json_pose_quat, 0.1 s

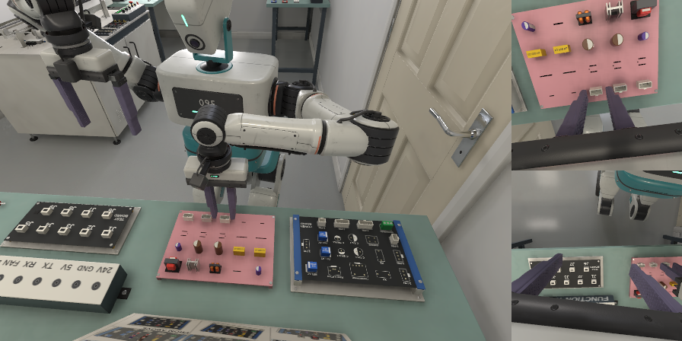R 334 -165 241, 0 0 -100, 0 100 0, 128. L 375 112 49, 0 0 -100, 17 -98 0, 35. Base. Camera 753 302 583, -70 -19 -69, -25 97 -1
{"right": {"position": [0.334, -0.165, 0.241], "rotation": [0.000, 0.000, 1.000, 0.000], "gripper": 0.128}, "left": {"position": [0.375, 0.112, 0.049], "rotation": [0.000, 0.996, 0.087, 0.000], "gripper": 0.035}, "base": [0.000, 0.000, 0.000]}

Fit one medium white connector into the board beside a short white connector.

{"left": {"position": [0.376, 0.113, 0.042], "rotation": [0.001, 0.996, 0.086, 0.000]}}
